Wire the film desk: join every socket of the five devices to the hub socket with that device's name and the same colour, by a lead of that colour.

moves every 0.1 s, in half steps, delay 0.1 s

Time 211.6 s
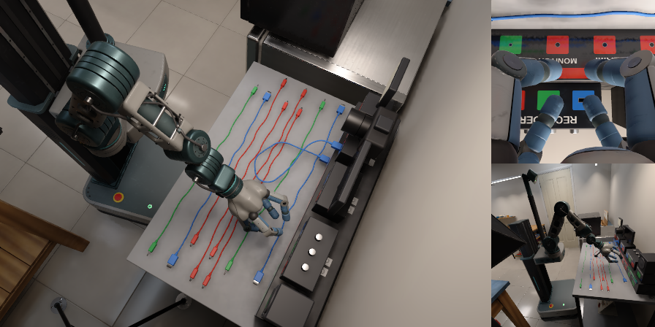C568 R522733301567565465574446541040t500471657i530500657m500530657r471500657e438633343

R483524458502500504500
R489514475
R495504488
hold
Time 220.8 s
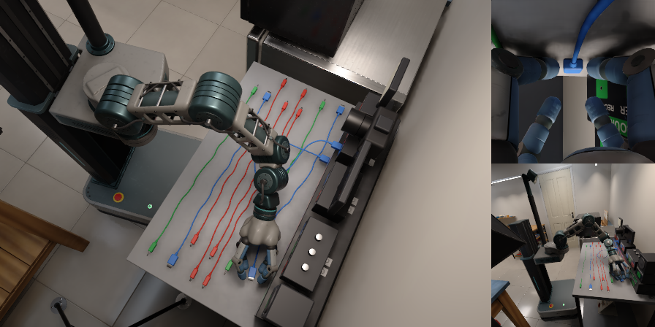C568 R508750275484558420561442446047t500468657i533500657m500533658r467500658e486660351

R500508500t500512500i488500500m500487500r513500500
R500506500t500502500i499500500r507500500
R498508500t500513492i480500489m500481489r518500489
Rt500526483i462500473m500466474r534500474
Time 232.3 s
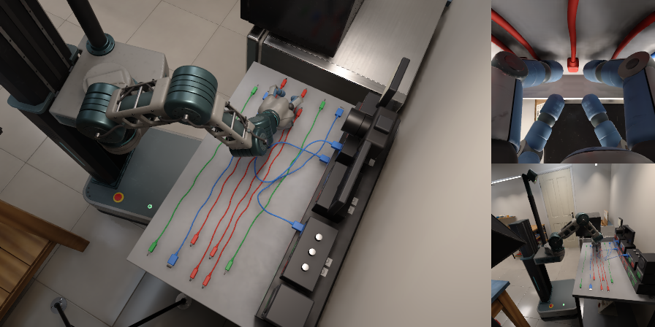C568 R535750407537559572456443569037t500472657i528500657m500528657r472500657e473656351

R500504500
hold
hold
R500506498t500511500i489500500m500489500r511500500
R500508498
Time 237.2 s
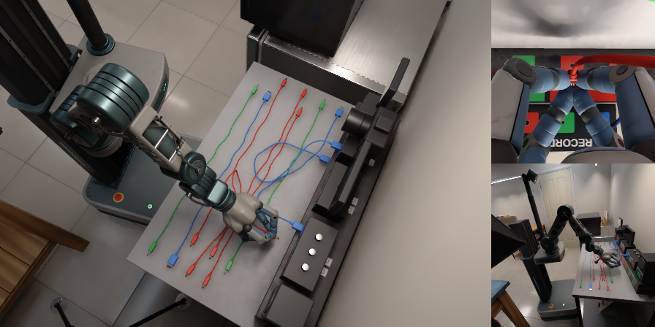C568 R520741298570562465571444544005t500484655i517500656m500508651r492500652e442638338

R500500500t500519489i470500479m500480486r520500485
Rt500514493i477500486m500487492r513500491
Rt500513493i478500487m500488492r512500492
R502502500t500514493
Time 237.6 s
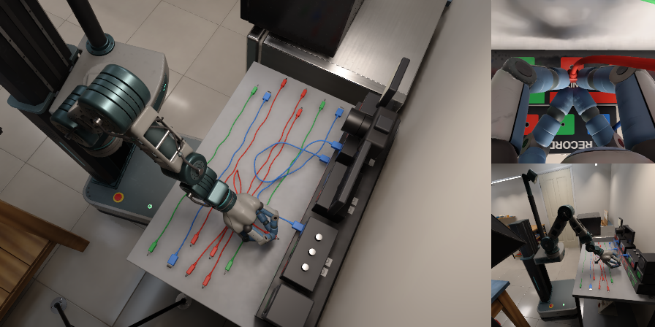C568 R520741298570562465571444544007t500483656i517500656m500509652r491500652e442638338

R506506497
R510512495
R511518493
R513520493
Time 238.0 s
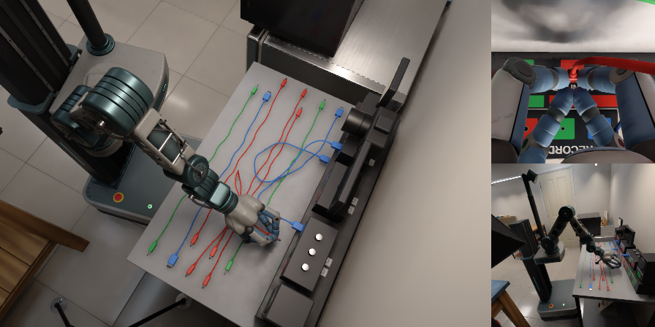C568 R521743297570562465571444544008t500483656i517500656m500509652r491500652e444640337

R515516492
R513512495
R512506495
R511502493
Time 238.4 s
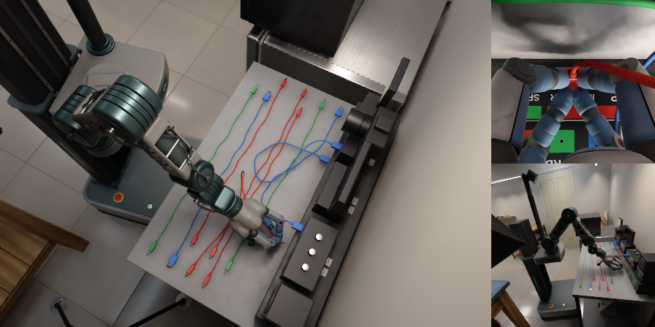C568 R524746296571561465570444544008t500483656i517500656m500509652r491500652e448643335

R511500493t500516491i475500485m500485490r516500490
R511500493t500520489i470500480m500480486r520500486
R513498495t500523486i466500475m500476481r525500481
R513498495500500498500t500526483i462500471m500472477r529500477
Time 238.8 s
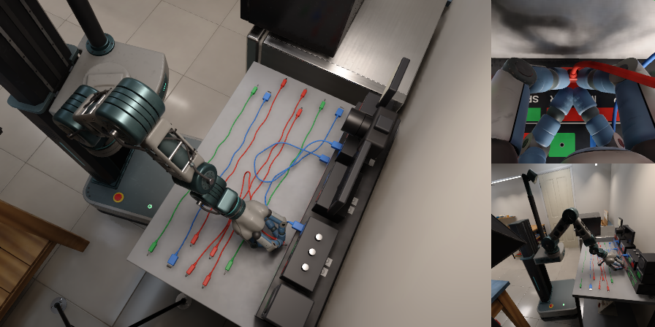C568 R526747295571561465570444544007t500483656i517500656m500509652r491500652e448644334

R512500495498500496500t500529480i458500465m500468472r532500472
R515500492497500494500t500531477i455500460m500465468r535500467
R521500490497502494500t500531478
R525500487497502494500
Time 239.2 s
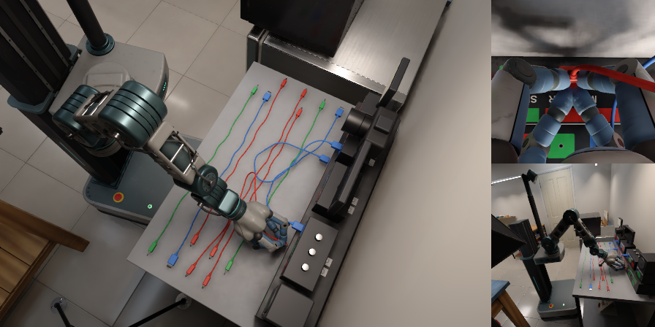C568 R527747294573559464568443545005t500484655i517500656m500508651r492500652e449645334

R527498487
R525498487500502496500
hold
hold
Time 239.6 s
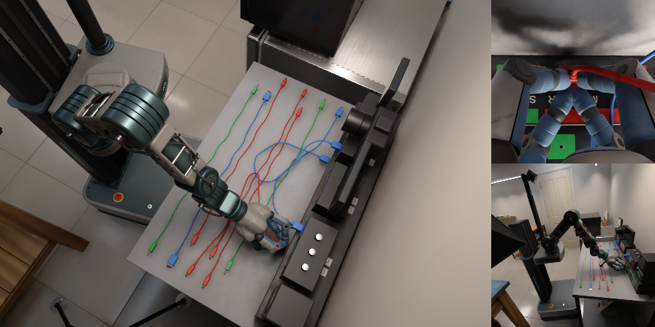C568 R528747294574557464567442546005t500484655i517500656m500508651r492500652e451647333

R512498495t500530479i456500461m500466469r534500468
R500500500t500521486i466500474m500477481r524500480
R498500500t500502497i490500493m500501498r500500498
R496498502t500488502i510500501m500519505r481500505
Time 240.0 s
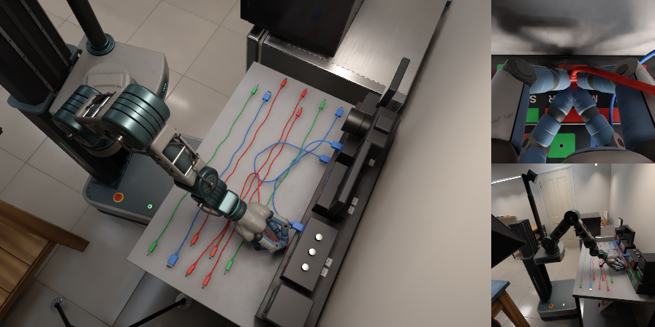C568 R528747294575556463567441546006t500484655i517500656m500508651r491500652e450646333

R489492507500500502500t500486503i514500502m500523506r480500506
R477484514t500487503i514500502m500524506
R462470522t500495501i508500501m500519504r492500502e462468520
R447460534502500500500i502500500m500514502e445460528
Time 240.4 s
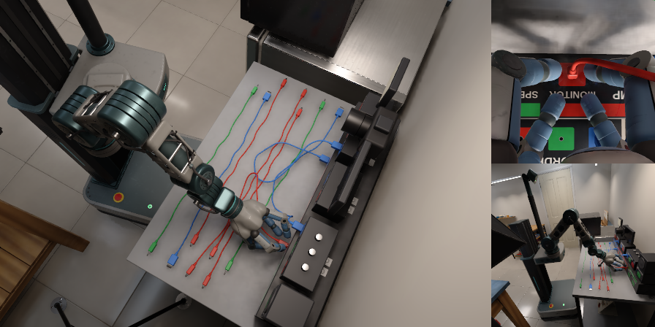C568 R525745296574556463567442546041t500469658i530500657m500529657r472500657e449645334

R443450552502492502500t500501500i499500500m500509502
R457446567503484506500t500501500m500498500
R488450576503474508500t500501500m500493499
R517458581503466510500m500492499
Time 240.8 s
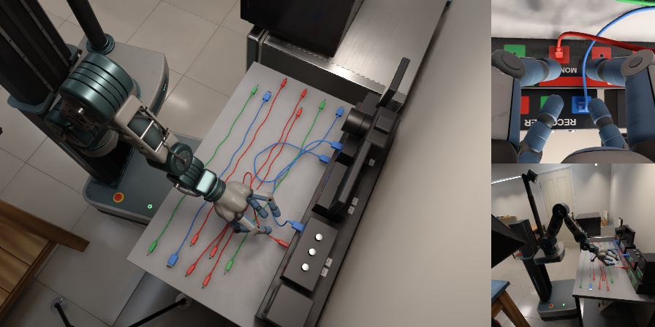C568 R515734307576558469564442550049t500470657i531500657m500537659r470500657e435635341

R537466581503462510500
R542468578503460510500
R544472578503460510500
R544474576501462510500m500499500
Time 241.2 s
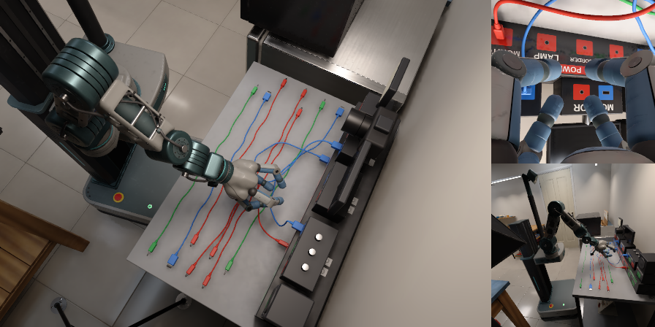C568 R522727324577563491553446565042t500470657i530500657m500531658r470500657e429631345

R546478576501462510500
R546482578501462510500
R544488576499462510500
R544490576499462510500
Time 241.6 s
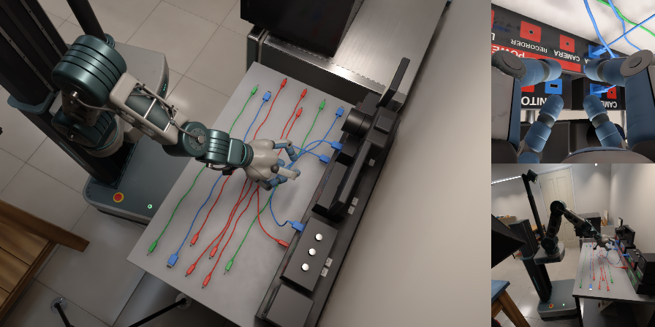C568 R532723341571569512537449578041t500470657i530500657m500530658r470500657e433630346

R544492576497462508500
R544498578497464508500
R544500578497464508500
R544504578497462508500
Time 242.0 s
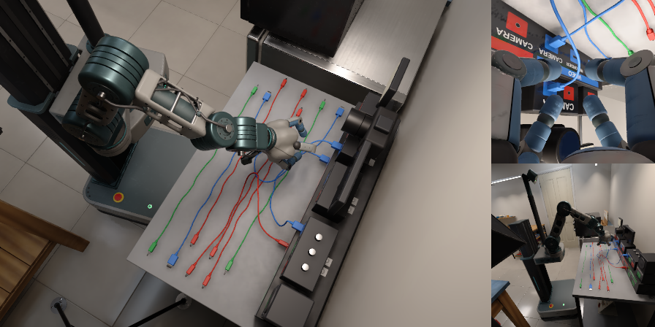C568 R541722358561574528518453586041t500470657i530500657m500530658r470500657e443632348

R542508576495462509500
R542512578495464509500
R545514580493464507500
R545518580493464507500
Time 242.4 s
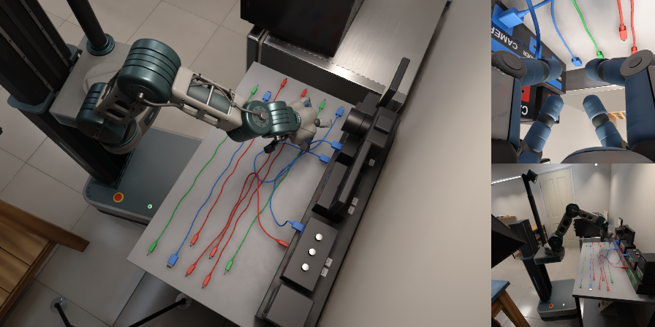C568 R550724375546579540496456590041t500470657i530500657m500530658r470500657e457637351

R542520578493464507500e571544525
R540522576494464505500e573544526
R535520565494468505500e565536529
R530516555494476503500e555530528
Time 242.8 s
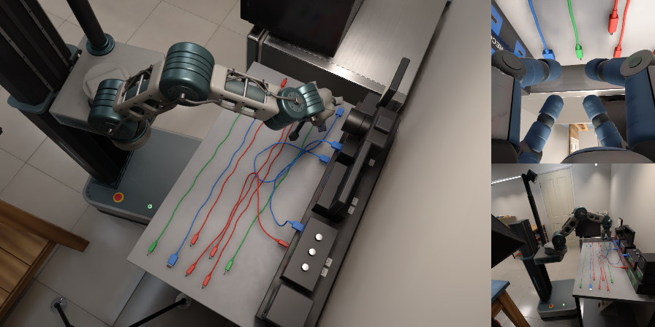C568 R558728391531583546474460588041t500470657i530500657m500530658r470500657e473645356

R520510538496484502500
R510504523498490500500
R505502510
R502502504500498500500
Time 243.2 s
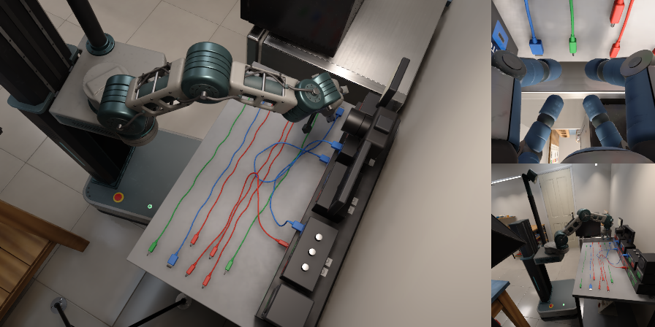C568 R562731399524585547465462586041t500470657i530500657m500530658r470500657e482650361

hold
hold
hold
R500502502502500498500t500502499i497500499m500496499r503500499
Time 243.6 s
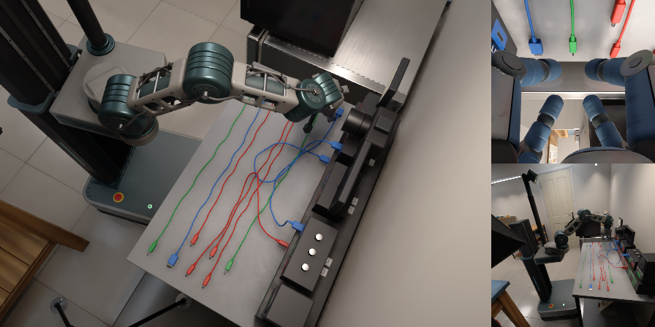C568 R562731399524585547464462586041t500470657i530500657m500530658r470500657e482651361

R503508506506500495500t500508497i489500496m500488495r512500496
R505516510513500493500t500503499i496500498m500495498r505500498
R508524515519500490500t500507497i489500495m500488495r512500495
R510534519525498487500t500497502i505500503m500506503r494500503
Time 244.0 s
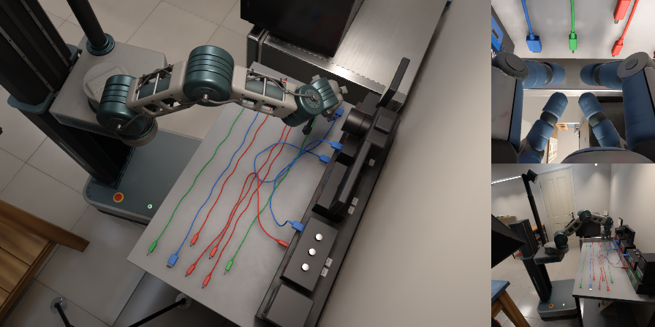C568 R563733401527581553463458583028t500475656i524500655m500522655r478500655e482652360

R512540523529498487500m500507503r493500503
R512544523531498487500
R510548521529498487500i503500501
R508548515521500490500t500499500
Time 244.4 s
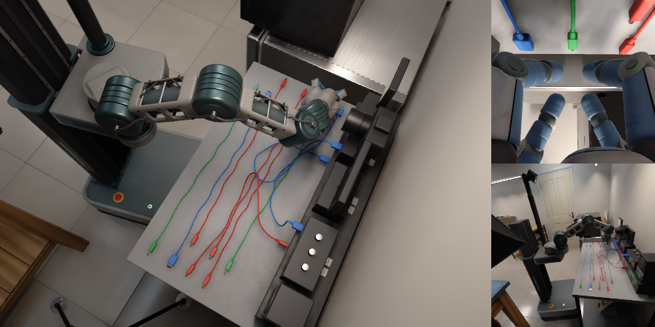C568 R565741406533566568457446573036t500473657i528500657m500527657r473500657e487661356

R505546510511500493500
R502536504506500495500
R498526500
R500514498
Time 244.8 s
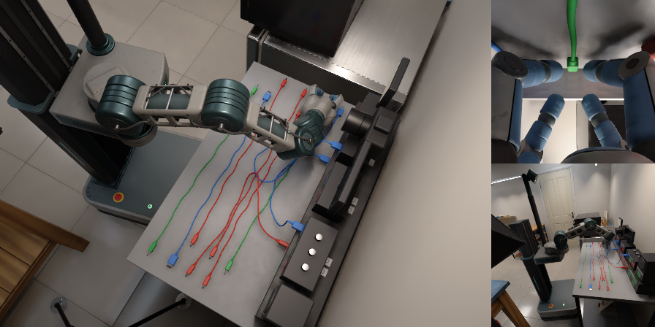C568 R566750408535559573454443568037t500472657i528500657m500528657r472500657e491671354

hold
hold
R500506500t500511500i489500500m500489500r511500500
R500508500
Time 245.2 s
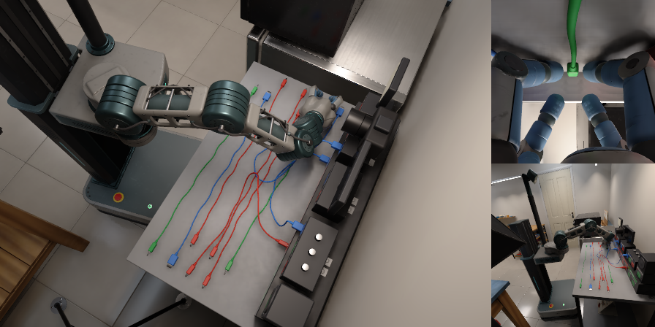C568 R566751408536558573454443568036t500473657i527500657m500528657r473500657e491672354

R500508500t500511500i489500500m500488500r512500500
R500506500t500504498i494500497m500493497r507500497
R500506500t500515490i477500485m500478485r522500485
R500508500t500526481i461500469m500465470r535500470
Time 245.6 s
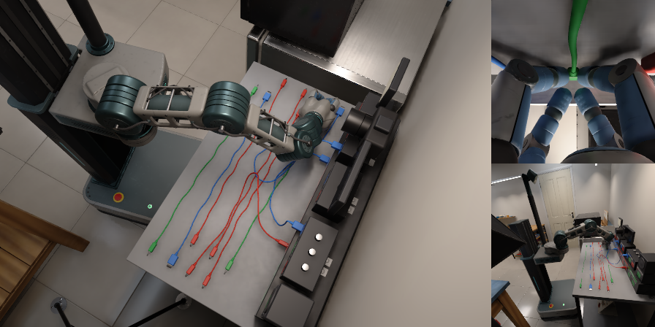C568 R566752408535558573454443568013t500482657i518500657m500514656r486500656e491673354

Rt500531477i455500460m500463465r537500465
Ri457500462m500466468r534500468
Rt500529479
R502500500
R502488500
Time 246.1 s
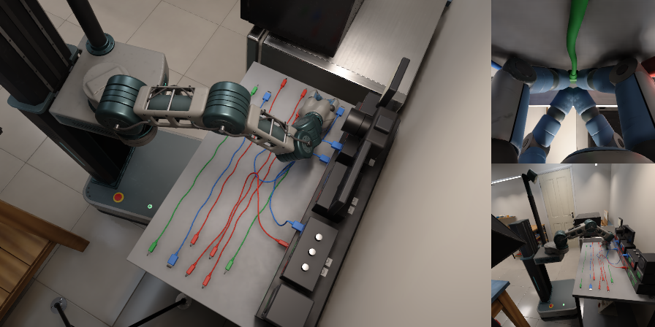C568 R566752408535558573454443568006t500484655i516500655m500508651r492500651e491673354

R502472498
R498448500t500525483i462500469m500471475r529500475
R498426498t500520488i468500477m500477483r523500483
R495406494500504500500t500515492i475500484m500484489r516500489
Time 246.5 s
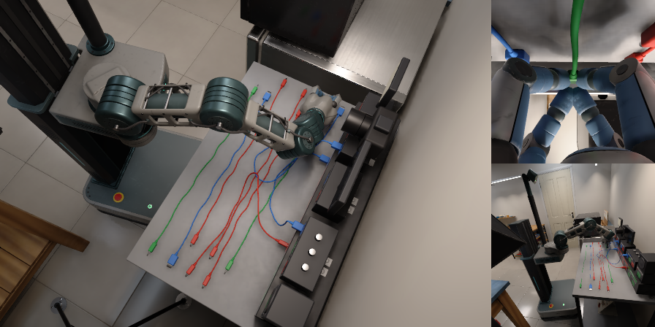C568 R566745408536559573455443568006t500484655i517500655m500508651r492500651e490669354

R490396485500508500500t500512494i480500488m500489493r511500493
R478400466500514502500
R466414445500524502500
R456440426500532500500t500514492i477500485m500485490r515500490
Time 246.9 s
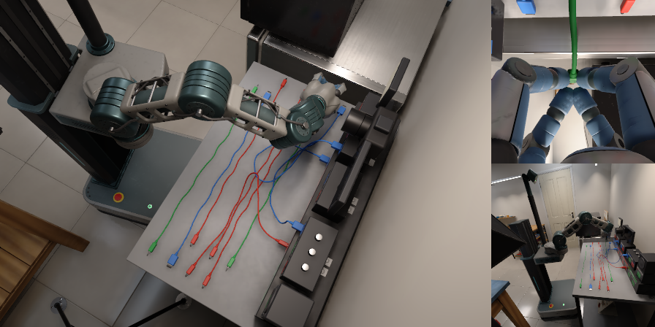C568 R563724402541559569461443572008t500483656i517500656m500509652r491500652e481655353

R449464417498536500500
R446484413498538502500i477500486m500486491r514500491
R446494413500538502500t500516491i474500484m500483488r517500488e410462483
R446498411500538500500t500519488i470500479m500479484r521500484
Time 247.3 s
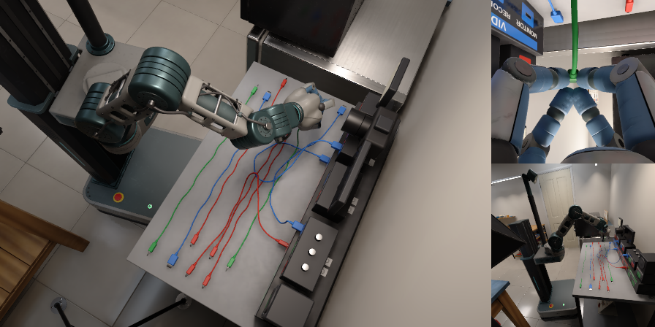C568 R553717384558559555482443580008t500483655i517500655m500509652r491500652e461641349

R446498411498538500500t500522486i465500475m500474480r526500480
R448498413498540502500t500519489i470500479m500479485r521500485
R449500415500540502500t500522487i466500475m500475481r525500481
R446500413500538502500t500525484i462500470m500471476r529500476
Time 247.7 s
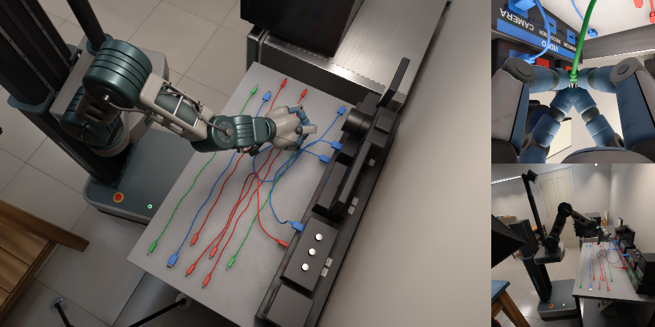C568 R542717365572560536506443582006t500483655i517500655m500509651r491500651e444634347

R446500411498538502500t500522487i465500475m500475481r525500481
R448498413498540502500t500524484i462500469m500471476r529500476
R449498415500540500500t500527481i458500464m500468471r532500471
R448498413500540500500t500529480i457500462m500466469r534500469
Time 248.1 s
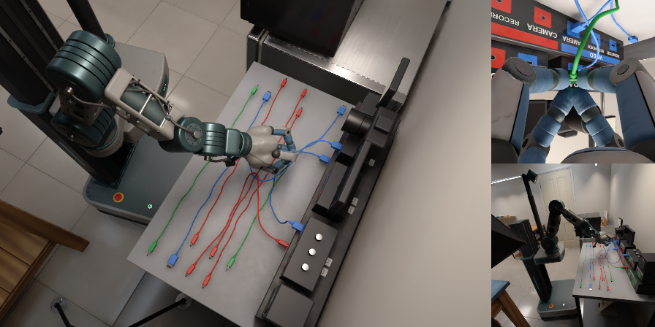C568 R531716346578560514529443577006t500484655i517500655m500508651r492500651e431629348

R448498411500540502500t500527482i459500465m500468472r532500472
R450498413500538502500
R450500413498538502500t500528480i457500462m500467469r533500469
R452500411498540502500t500524484i461500469m500471476r529500476
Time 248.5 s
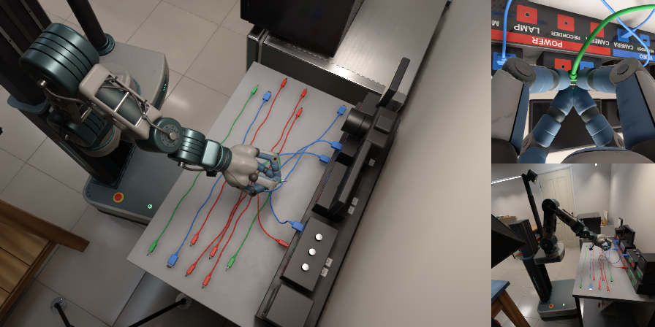C568 R520716327579561492550443565006t500484655i517500655m500508651r492500651e421626349

R460502408500540502500t500520489i468500477m500477483r523500483
R478506406500536502500t500519489m500478483r522500483
R496508408500532500500
R520512421500522500500t500514492i475500484m500485489r515500489
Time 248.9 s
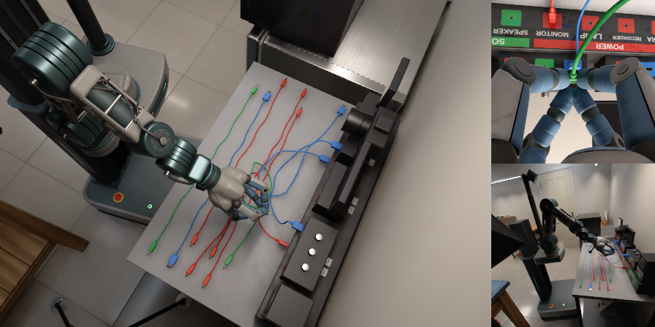C568 R513717306573562471566444549006t500483655i517500655m500509651r492500651e419626349

R536514440498512500500t500517491i472500482m500482487r518500487e543520471
R536512462t500520488i467500477m500477483r523500483
R526506481500502500500t500524485i463500472m500473478r527500478
R513502495t500523486i464500473m500473479r527500479
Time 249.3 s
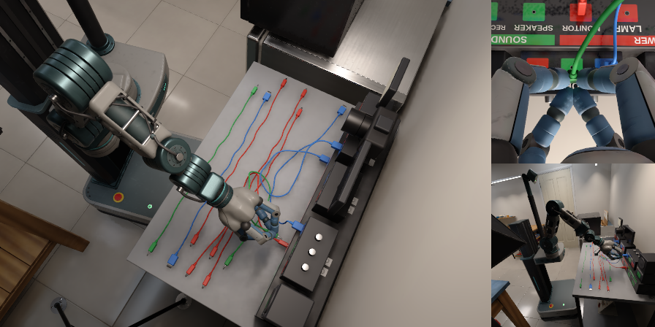C568 R519720295571561465570444544007t500483655i517500655m500509651r491500651e427629343

R506500499t500518490i471499480m500480486r520500486
R500500500t500512494i478499487m500487492r513500492
Ri479499488m500489493r511500493
Rt500512494
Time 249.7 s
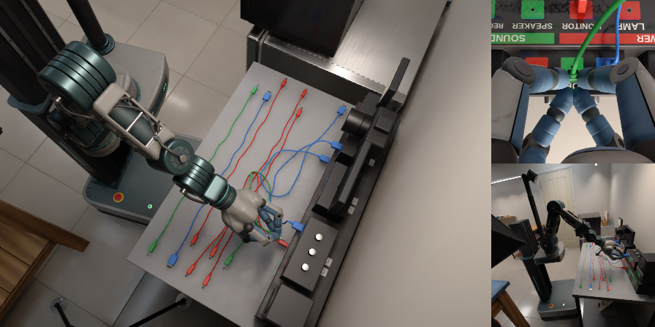C568 R520720294571562465570444544008t500483655i517500655m500509652r491500652e429630343

R502502500
R504506498
R510514497
R513520495
R515520492
